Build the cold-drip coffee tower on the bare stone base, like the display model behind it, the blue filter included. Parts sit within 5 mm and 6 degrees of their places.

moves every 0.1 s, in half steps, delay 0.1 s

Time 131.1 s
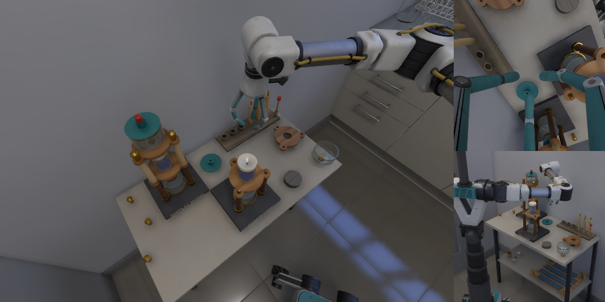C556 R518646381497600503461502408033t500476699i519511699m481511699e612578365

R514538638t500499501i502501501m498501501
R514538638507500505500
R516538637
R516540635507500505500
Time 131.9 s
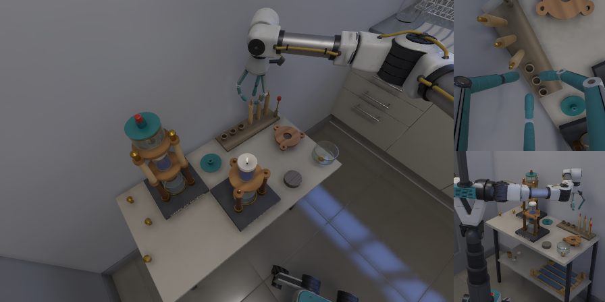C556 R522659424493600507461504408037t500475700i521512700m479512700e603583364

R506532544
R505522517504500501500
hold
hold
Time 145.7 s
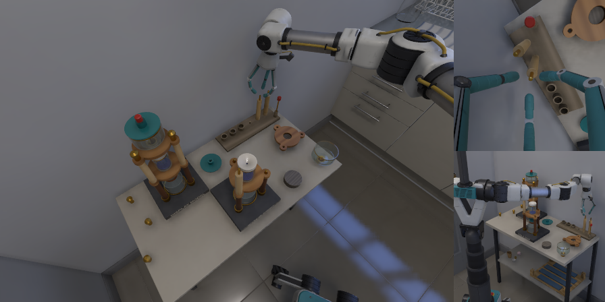C556 R533666437493599510460506408036t500475699i521512699m479512699e604581364

R499562496
R501564496t500503500i498498500m502499500
R501556496t500508500i493496500m507496500
R503544495t500501500i499499500m501500500
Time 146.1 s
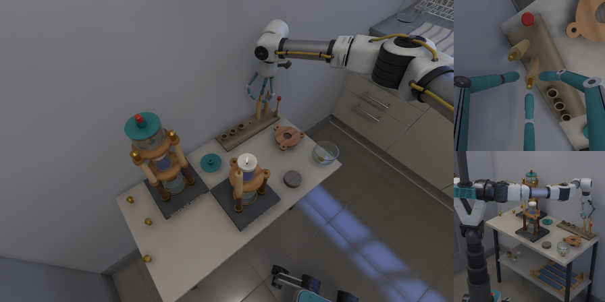C556 R533676437493599510461506408034t500477699i520512699m480512699e601584363

R501526494t500505498i493496498m507496498
Rt500502500i498499500m501499500
Ri497498501m503498501
Rt500502501i498499501m501499501
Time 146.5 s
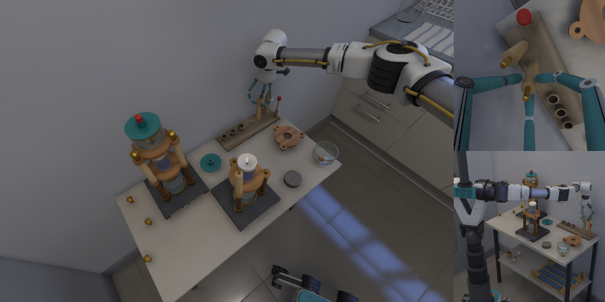C556 R533681437493599510460506408022t500482699i514508699m485509698e600586363

Rt500504500m503498500
Rt500505499i494497498m505497498
Rt500509497i488493495m512493496
Rt500513495i482489492m517490493
Ri483490493
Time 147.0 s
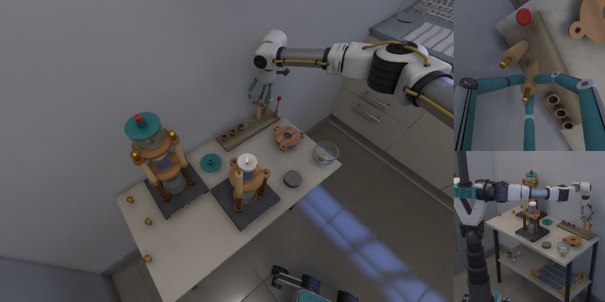C556 R533681437493599510461506408017t500485699i512508699m486508699e600586363

hold
R503494495t500509497i487492495m514492494
R503480495t500507498i490493497m511493496
R503464495
R500442486i489494496
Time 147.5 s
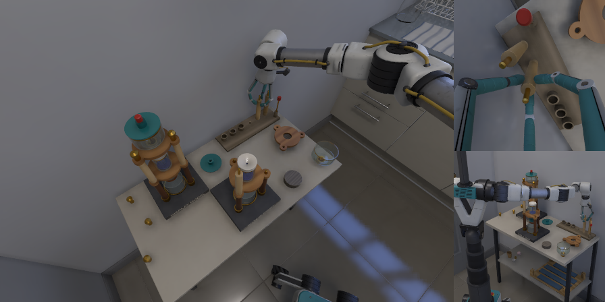C556 R533680437493599510461506408017t500485699i513507699m487508699e601585363

R493428471
R483418440
R474414413
R466410390498500500500
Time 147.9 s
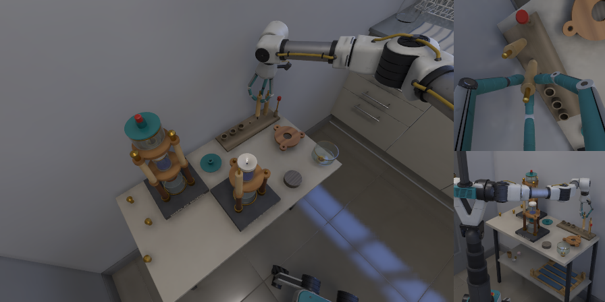C556 R531670433493599510460506408017t500485699i512507699m487508699e607581364

R464408378e536468506
R461408373
R463410370498500498500t500509497i487493495m513492495
R461414369t500510497m514492495
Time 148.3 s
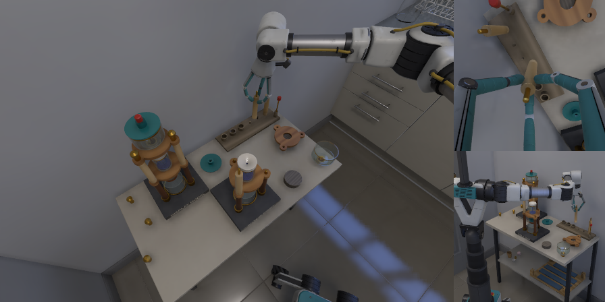C556 R525656415493599510460506408017t500485699i512507699m487508699e614576365

R460416367t500511496i485492494m515491494
R460422365t500512496i484491494m516490494
R459424363498500498500m516490493
R457428361e469486499
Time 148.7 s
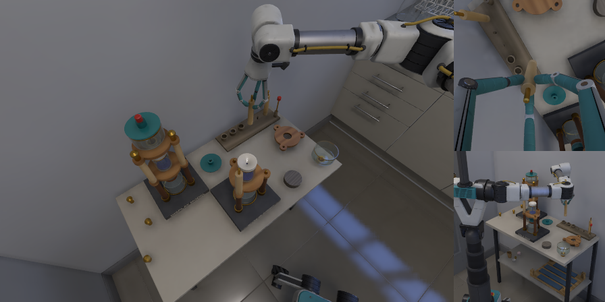C556 R519643394493599510460506408017t500485699i512507699m487508699e613574365

R457432359e461486499
R456436357e455486498
R456442357498500498500e449484497
R459446361
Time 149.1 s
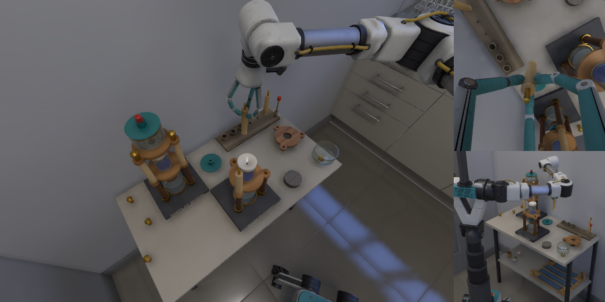C556 R512633373494599509460506408017t500485699i512507699m487508699e606572365

R461450369
R466464388
R475484415498500500500
R487508448
